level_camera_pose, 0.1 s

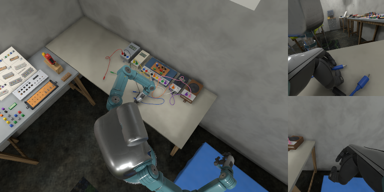R 455 1266 174, -24 86 45, 88 0 47, 9, tips 17 30 107, 18 64 108, 6 43 74. L -128 1531 715, -46 86 21, 41 0 91, 9, tips 18 -30 106, 18 -64 107, 7 -43 74. Base. Camera 1527, -3 90 44, 100 3 0
R614816294476586545588500547009t500500500i500500500m500500500 L468883429454586521541500591009t500500500i500500500m500500500 B500500500

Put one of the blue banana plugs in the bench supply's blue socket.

L468883429455587521541500591009t499500500i500499500m500500499
